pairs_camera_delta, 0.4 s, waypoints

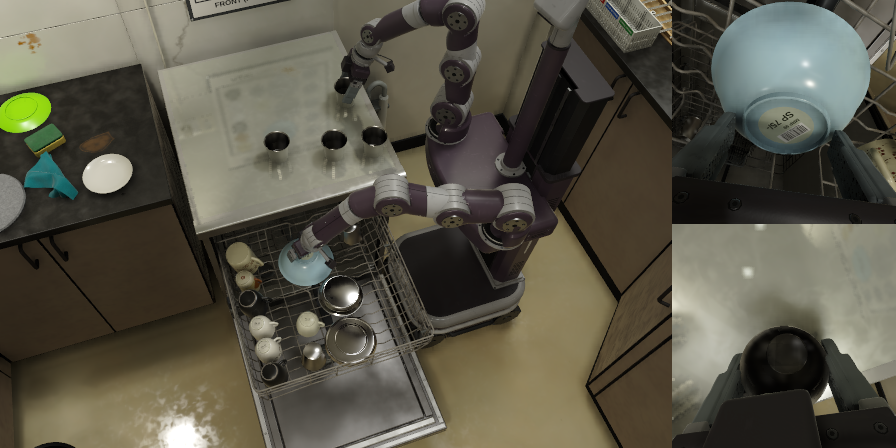R 30 -409 1824, -34 53 78, -11 -84 52, 73. L -98 81 1882, -20 23 95, -83 47 -29, 92. Base. Camera 2241, 0 -53 -85

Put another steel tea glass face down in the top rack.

R: position x=+0 y=+0 z=-1 rotation rx=+0.3 ry=-0.4 rz=+0.2 grip=-10 | L: position x=+3 y=-2 z=-11 rotation rx=+0.0 ry=+0.7 rz=-0.4 | base forward=+0 left=+0 turn_left=+0.0
